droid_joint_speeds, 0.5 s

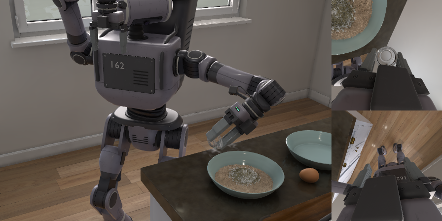R joints 152 -1 -112 66 -26 100 -119, 341 15 333, 0 0 -100, 0 -100 0, 94. L joints 71 69 -47 70 -63 90 -128, 503 428 139, 31 -65 -69, 63 -40 67, 58. Torso joints 349. Camera 1493 573 689, -87 -27 -42, -30 95 2

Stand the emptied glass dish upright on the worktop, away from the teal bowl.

[0.00, 0.00, 0.00, 0.00, 0.00, 0.00, 0.00, 0.00, 0.15, -0.16, -0.15, 0.48, -0.54, -0.02, 0.13, 0.49, 0.000]
